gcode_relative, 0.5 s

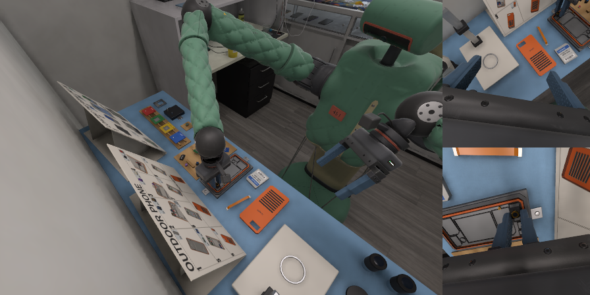R 709 -157 867, 0 3 -100, 100 4 0, 15. L 553 115 1067, 62 -27 -73, -65 -70 -29, 110. Base. Camera 914 156 1483, -40 -52 -75, -77 64 -4

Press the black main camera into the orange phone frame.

T1 G91 G1 X-0.3 Y0.4 Z-5.7 A-0.1 B-0.3 C0.7 S12.8
